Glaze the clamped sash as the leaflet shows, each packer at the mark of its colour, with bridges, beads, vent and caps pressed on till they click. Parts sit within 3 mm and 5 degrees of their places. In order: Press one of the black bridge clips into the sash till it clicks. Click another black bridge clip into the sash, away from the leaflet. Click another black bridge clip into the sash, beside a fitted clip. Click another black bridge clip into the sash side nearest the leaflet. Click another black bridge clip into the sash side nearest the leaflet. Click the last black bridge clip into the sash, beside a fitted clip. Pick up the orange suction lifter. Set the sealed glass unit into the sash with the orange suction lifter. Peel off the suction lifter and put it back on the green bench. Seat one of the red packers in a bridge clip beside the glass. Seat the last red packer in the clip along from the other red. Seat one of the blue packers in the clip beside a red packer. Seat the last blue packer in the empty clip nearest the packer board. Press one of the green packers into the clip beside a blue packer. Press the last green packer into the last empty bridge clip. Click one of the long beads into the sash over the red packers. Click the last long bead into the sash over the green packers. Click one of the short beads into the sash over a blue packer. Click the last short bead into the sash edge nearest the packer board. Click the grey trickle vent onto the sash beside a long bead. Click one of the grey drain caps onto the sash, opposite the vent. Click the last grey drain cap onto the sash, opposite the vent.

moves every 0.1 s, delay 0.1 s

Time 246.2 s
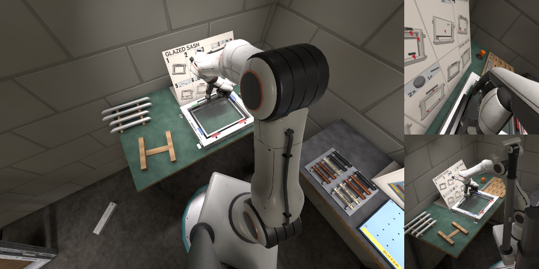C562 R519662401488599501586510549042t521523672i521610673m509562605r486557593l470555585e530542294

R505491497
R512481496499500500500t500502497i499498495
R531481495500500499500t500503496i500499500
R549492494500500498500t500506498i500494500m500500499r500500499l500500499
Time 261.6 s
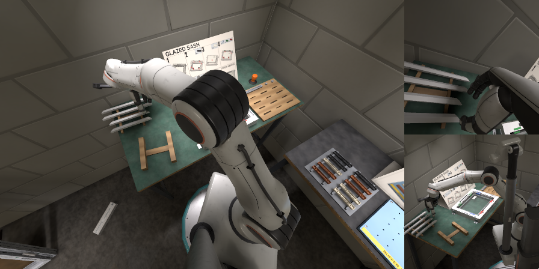C562 R418653377502599486491515598053t522528677i533604678m509601678r486557594l469555585e500552289

R444500500496479501500t500509500i500488500m500495500
R449502500497481501500t500510500i500494500m500495500
R459506500498485501500t500501499i500498499m500497499
R468511501498489501500t501512497i499492498m500491498r500500497l501501497
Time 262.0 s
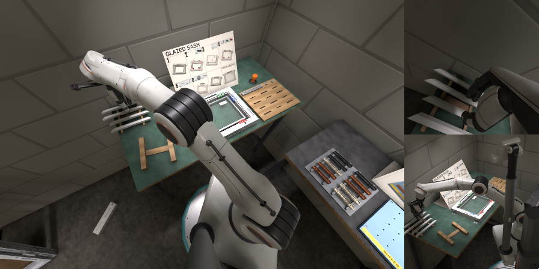C562 R396654377509598481463521591034t522538676i533593678m509593678r486557594l469555585e487570295

R481512501499494501500t499502500i500499500m500499500r499500500l501500500
R493506500t500507499i500497499m500498499r500500499l500500499
Rt501515496i499493498m500494497r500501497l500501498
R501498500500500502500t500498501i500501501m500501501r500500501l500500501
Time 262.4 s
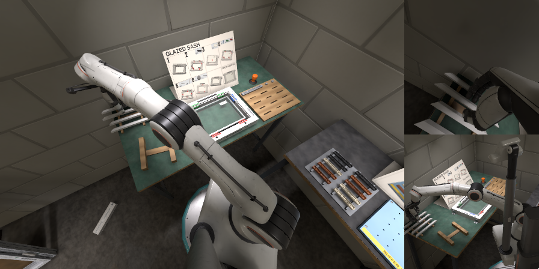C562 R391658377510598481459521588020t522547674i533588676m509588676r486558592l470556583e484576297

Rt500503500i500499500m500499500r500500499l501500500
Rt499490503i501507501m500506502r500500502l500500502
R505502501m500504501r500500501l500500501
R511508504i501504501
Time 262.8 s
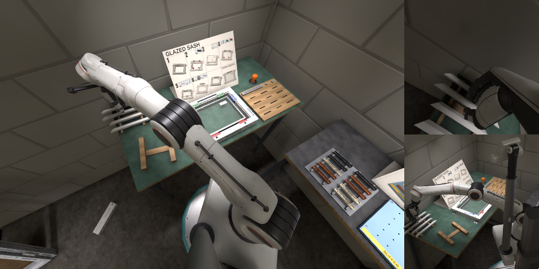C562 R391658378509598481458521588026t522543676i533591677m509591677r486558593l469556584e485576298

R511510505
R506505503
hold
hold
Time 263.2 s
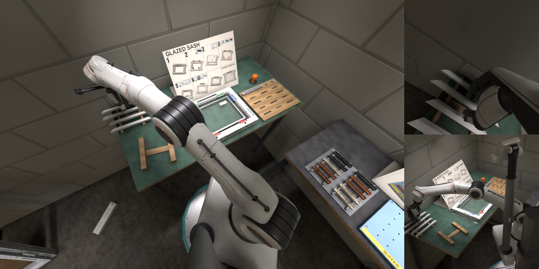C562 R394661379509598481458521588030t521541676i534592678m509592678r486557594l469556584e486575298

hold
R501504502
R502508504
R503510501
R504506496
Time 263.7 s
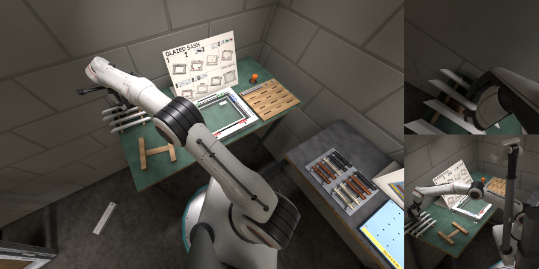C562 R395664380509598480458522588030t521541676i534592678m509592678r486557594l469556584e486576299

R505502491
R507501488
R508501487m500499500
R508501487
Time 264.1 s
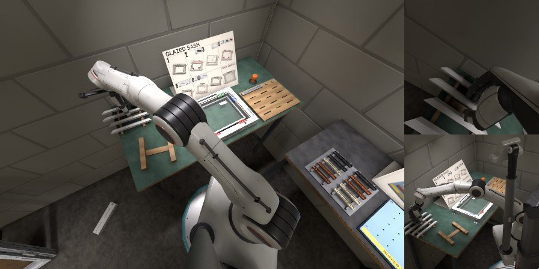C562 R397665377508598481458521588030t521541676i534592678m509593678r486557594l469556584e488570296

R508501487
R508501488
R506501492m500499501
R503501496
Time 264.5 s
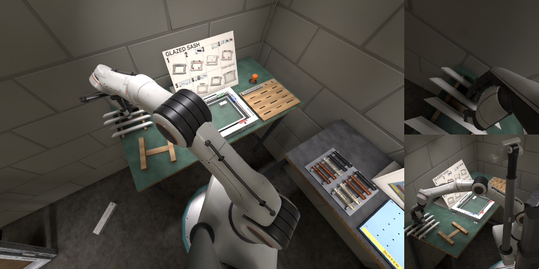C562 R399665372508598481458520588030t521541676i534592678m509593678r486557594l469555584e490565294

hold
Rm500499500
R502501498
R502501496
R503499496
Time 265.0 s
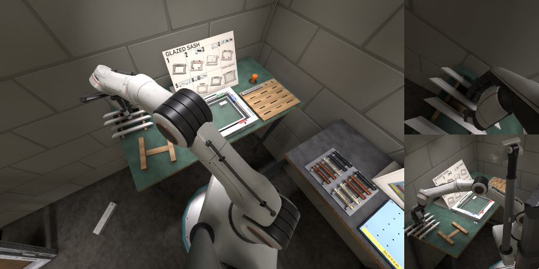C562 R399665372508598481458521588030t521541676i534592678m509592678r486557594l469556584e490565293

R501489499
R498480505501501500500
R493482515503501501500
R489491523505501502500
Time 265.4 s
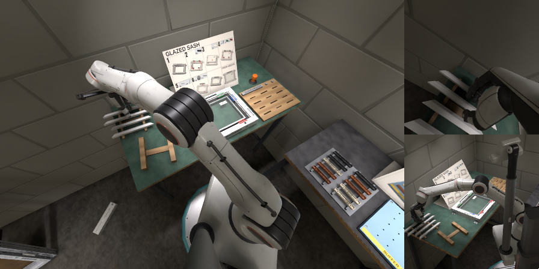C562 R398659375508598483459519589029t521541676i534592678m509592678r486557594l469555584e490565294

R488498526506501503500m500501500
R490498522505501503500
R494498512504501502500
R498498504
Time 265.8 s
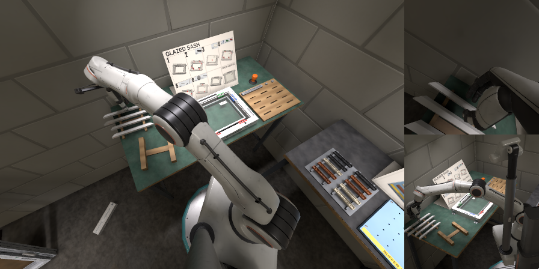C562 R393659384505599489460512591030t521541676i534592678m509592678r486557594l469556584e487571297

hold
hold
R501508500498500499500
R500518501496500499500
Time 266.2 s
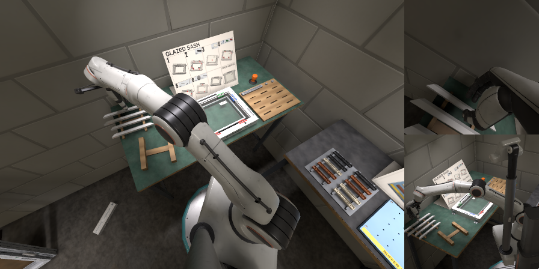C562 R393660384505599489460512591030t521541676i534592678m509592678r486557594l469556584e487573298

R500523502496500498500
R500518501497500498500t500502500i500498500m500497500
R500510500498500500500t500508500i500492500m500491500
R501502499t500501500i500499500m500499500
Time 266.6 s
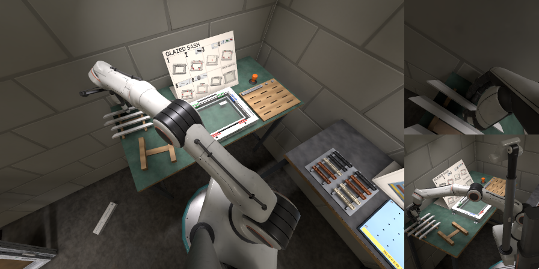C562 R393668385507598484460518590024t521543676i534590678m509589678r486557594l469556584e485580300

Rt500506499i499497499m500497499r500500498l501500499
Rt501511497i499496498m500496497r500500496l501501496
Rt501515496i499492498m500492497r500500496
Rr500500496l501501496
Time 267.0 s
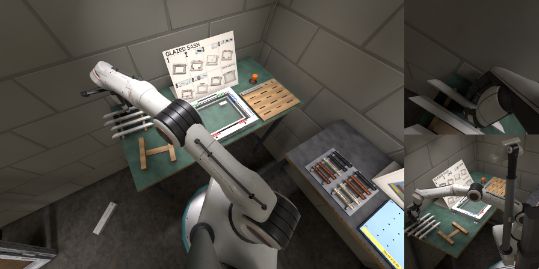C562 R393668385507598484460518590018t522548676i534588677m509587677r486557590l470556581e485580300

Rr500500496l501501497
Rr500500496l501501497
Rr500501496l500501497
R501496499r500501496l500501497
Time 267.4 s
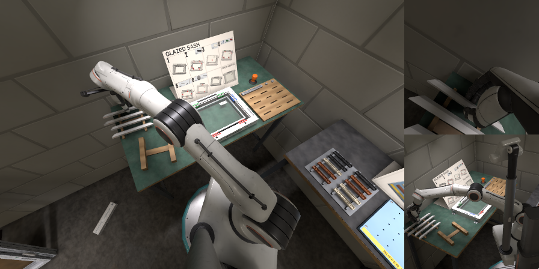C562 R393668385507598484460517590017t522548676i534587677m509587677r486558586l470558577e485580300

R501483499
R503468499r499501496l500501497
R514460496
R528463493499499499500
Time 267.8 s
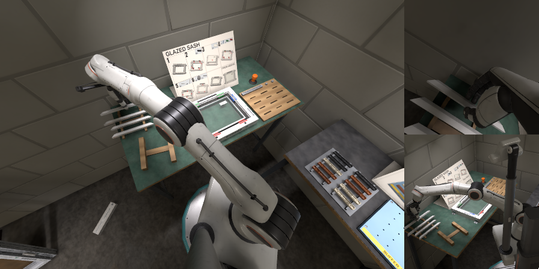C562 R396657384506599484460517590017t522548676i534587678m509587677r486559581l469559574e488573299

R539477491r500502498l500501499
R546491490499499499500
R551498489498499499500
R557499488498499499500
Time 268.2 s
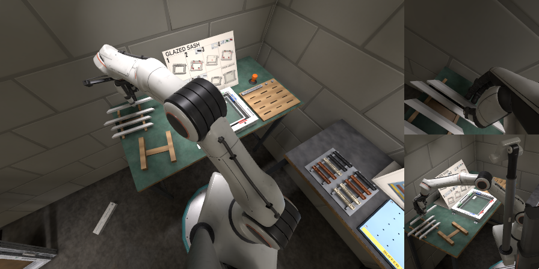C562 R414651380507598483459518589017t522548676i534587678m509587677r486560580l469560573e500555293

R562499486498499499500
R563499486498499498500
R561499487498499498500
R561500486498499498500
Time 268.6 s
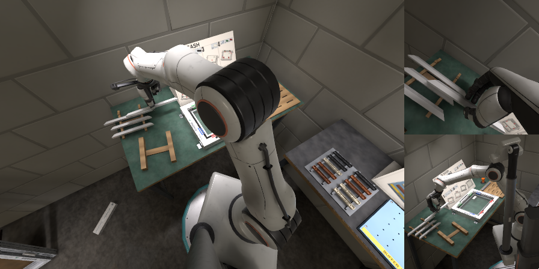C562 R441651374508598482457520588017t522548676i534587678m509587677r486560580l469560573e516541284

R562500486498498498500
R561500487
R562500487498499498500
R560499487498499498500
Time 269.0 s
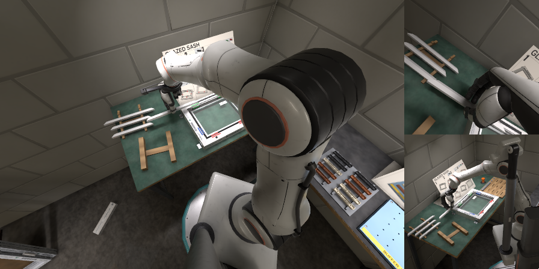C562 R468651368509598480456522587017t522548676i534587678m509587677r486560580l469560573e529533275

R560499487498498498500
R561500486
R562500487498499498500
R561499487497498498500
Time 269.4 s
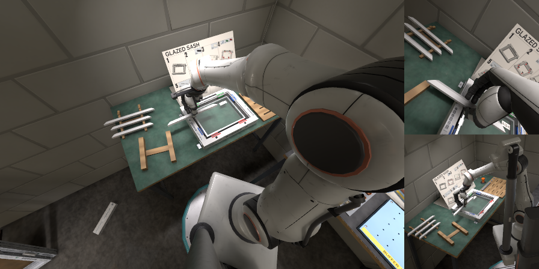C562 R494651362511597479454523586017t522548676i534587678m509587677r486560580l469560573e539529265

R560499487
R560500487498499498500
R559502488498499498500
R555505489498498498500
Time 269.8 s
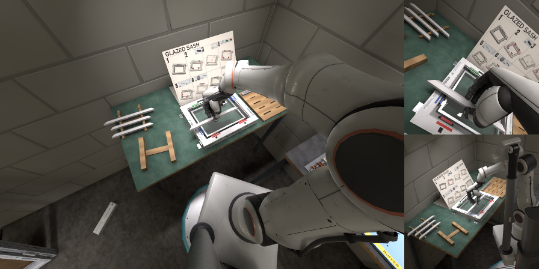C562 R520651356511597477453526584017t522548676i534587678m509587677r486560580l469560573e544528257

R545510491
R527517495
R513517498
R505509499499500498500
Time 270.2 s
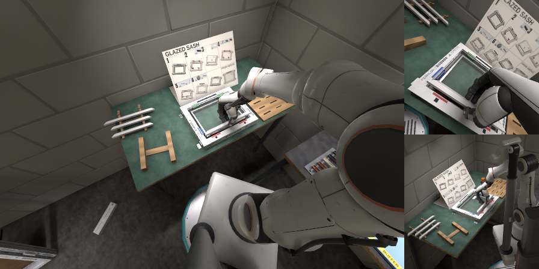C562 R533658353512596476452527583017t521548676i534587678m509587677r486560580l469560573e546528258

hold
hold
hold
hold
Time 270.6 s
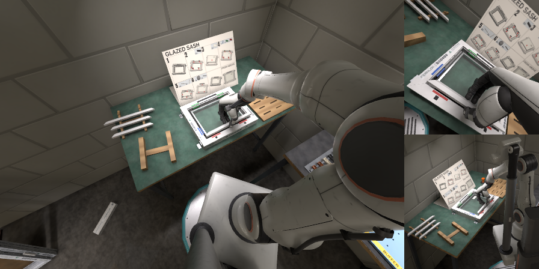C562 R534658353514596476452528583017t522548676i534587678m509587677r486560580l469560573e546528258

R500499501
hold
hold
R501500500
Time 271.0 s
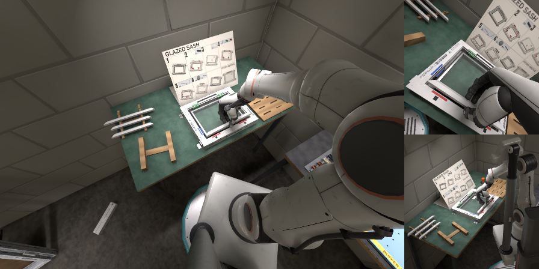C562 R534658353514596475452528583017t522548676i534587678m509587677r486560580l469560573e546528258

hold
hold
R500502498499500502500
R499505497498500504500
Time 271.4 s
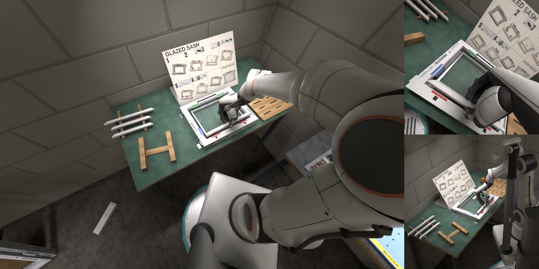C562 R534659353513596475452528583017t522548676i534587678m509587677r486560580l469560573e546528259

R499506498498500504500
R500506499
R502504500
R504503500t500505499i500498500m500497499
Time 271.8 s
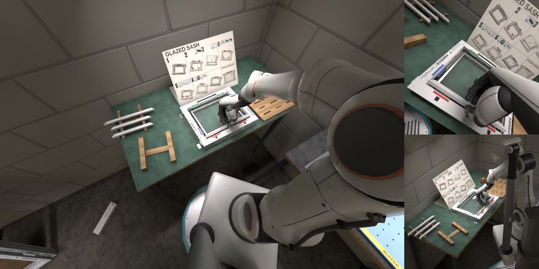C562 R533661353509596473451528583008t522553674i533583676m509584676r486560580l469560573e546528262

Rt500502500i500499500m500499500
R502503499t500499500i500501500m500501500
Rt500499500i500503500m500502500
Rt500499499i500504500m500503500
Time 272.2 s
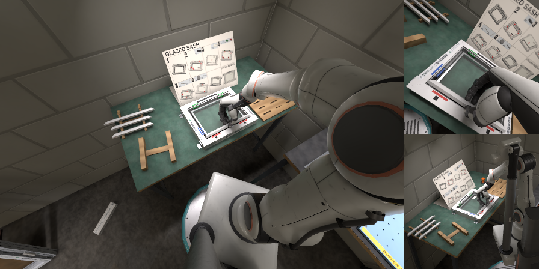C562 R534661353509596473451528583012t522550675i533584676m509585676r486560580l469560573e546528262

Rt500499499i500504500m500503500
Rt500498499i500504500m500504500
Rt500498500i500502500
Rt500498500
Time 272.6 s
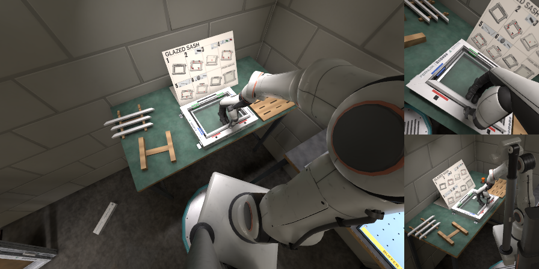C562 R534661353509596473451528583019t522548674i533588676m509589676r486560580l469560573e546528262

hold
R501498499t500497501i500502501m500502501r500498503l500499502
R501495497503500498500t499495502i500503501m500503501r500497509l501497507
R500491496506500497500t499494502i500503501m500503501r500499507l500498505
R497491501505500499500i500503501m500502501r500499504l501498507
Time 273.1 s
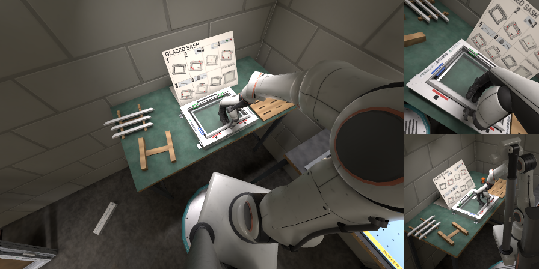C562 R534660353512597477452525584027t521543676i533591677m509592677r486558587l469557578e546528258

R494493508503500501500t500497501r500500503l500500504
R493497512502500501500l500500502
R494501511502500501500r500500503l501500502
R497505506r500500503
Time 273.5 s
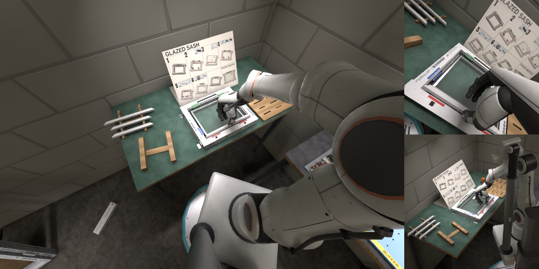C562 R531658357511598481452522585031t521540677i533593678m509593678r486558590l469557582e546528259

R500508501r500500503
R500508499r500500503l500499501
R501507499l500499501
hold
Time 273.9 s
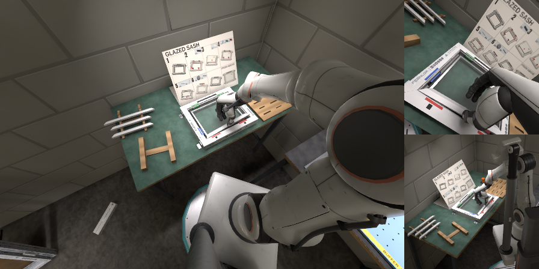C562 R531661358511598481452522585032t521539677i533593678m509593678r486557593l469556584e546528262

hold
Rl501500501
Rt500501500
R501504497
R503496494503500502500
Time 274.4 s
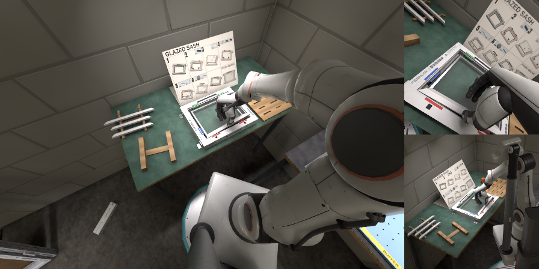C562 R531661358511598481452522585032t521539677i533593678m509593678r486557594l470556585e545528262

R505487490505500503500t500501500
R509483485507500504500
R510486483507500504500
R507493489t500499500
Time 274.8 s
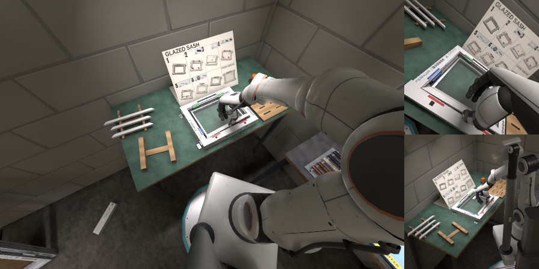C562 R533655354507599488451513586031t521540677i533593678m509593678r486557594l470556585e546527249

R502498496501500501500
hold
hold
R501500499
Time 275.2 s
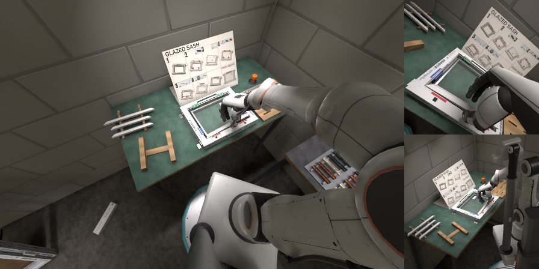C562 R534655352505599491451510587032t521539677i533593678m509593678r486557594l470556585e546527247

hold
R500504500498499499500t500501500
R499510502495498497500
R498515504493498495500t500502500i500498500m500499500
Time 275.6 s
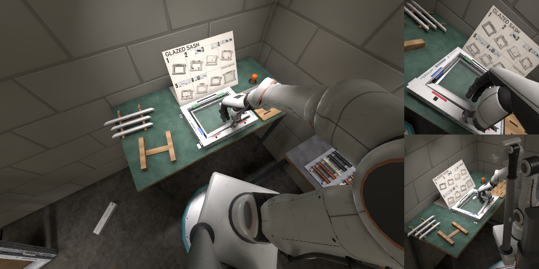C562 R534657352507599487450515585031t521540677i533593678m509593678r486557594l470556585e546527251

R498515505492498495500t500501500i500499500
R499512503494499497500
hold
R500500499
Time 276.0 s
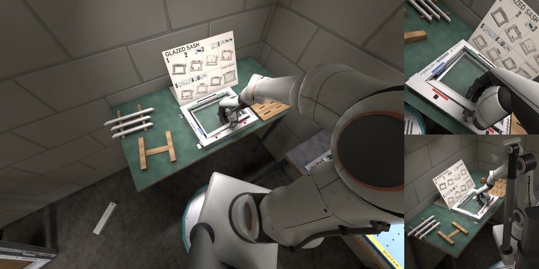C562 R534662353512597478450525583029t522541676i533592678m509592678r486557594l470556585e546528260

R500500499501499500500t500505500i500494500m500495500
Rt500510500m500490500
Rt500505500i500494500m500495500
Rt500507500i500494500m500495500
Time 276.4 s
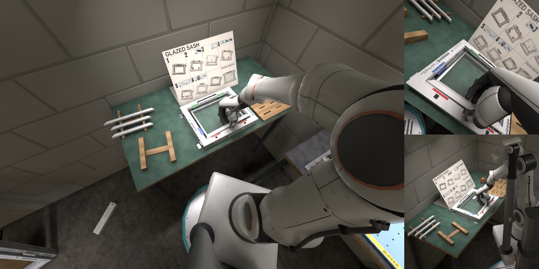C562 R534661353513597479449525582021t521543678i533586678m509585678r486557594l470556585e546528260

Rt500506498i500498499m500499499
Rt501512497i500497499m499496499r500500497l500500498
Rt501518495i499495498m499495498r500500496l500500496
Rt501519495i499493498m499494498r500500496l501500496
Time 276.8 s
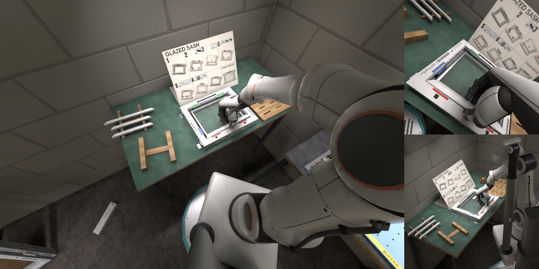C562 R534662353513597479449525582019t521544677i534585678m509584678r486557591l470556583e546528260

Rm500493498r500500496l501501496
Rt501518495i499493498r500500496l501501496
Rm500493497r500500496
Rr500501496l500501497
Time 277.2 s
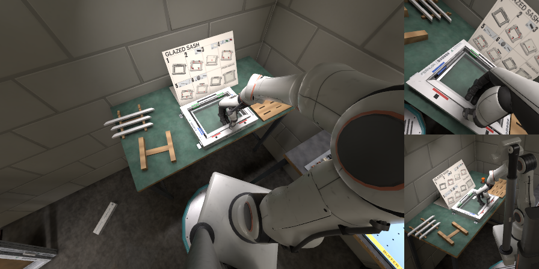C562 R534661353513597479449525582018t521545677i533584678m509583678r486557586l470557578e546528260

R500499499r499501496l500501497
R500495499
R500491499500501500500r499501496l500501497
R500489498498503499500
